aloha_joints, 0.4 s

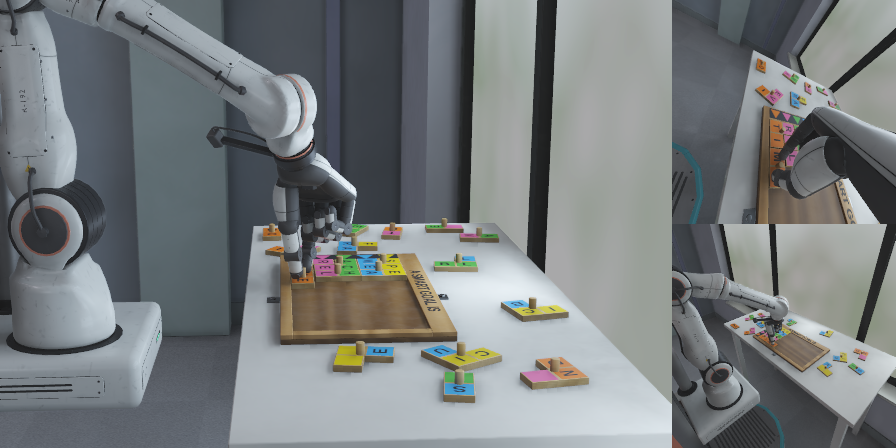R joints 7 -12 134 24 64 -111, 421 80 40, -4 -4 -100, 44 90 -5, 7, tips 20 46 177, 22 87 178, 9 62 98, -14 57 87, -31 57 78. Torso joints 304. Base. Camera 384 -1474 448, 6 97 -22, 100 -6 0
[0.118, -0.216, 2.336, 0.412, 1.113, -1.936, 0.05, 0.020, 0.046, 0.177, 0.022, 0.087, 0.178, 0.009, 0.062, 0.098, -0.014, 0.057, 0.087, -0.031, 0.057, 0.078, 0.304, 0.000, 0.000, 0.000]

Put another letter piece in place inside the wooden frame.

[0.113, -0.253, 2.296, 0.357, 1.181, -1.894, 0.05, 0.020, 0.046, 0.177, 0.022, 0.087, 0.178, 0.009, 0.062, 0.102, -0.014, 0.056, 0.092, -0.030, 0.057, 0.081, 0.304, 0.000, 0.000, 0.000]
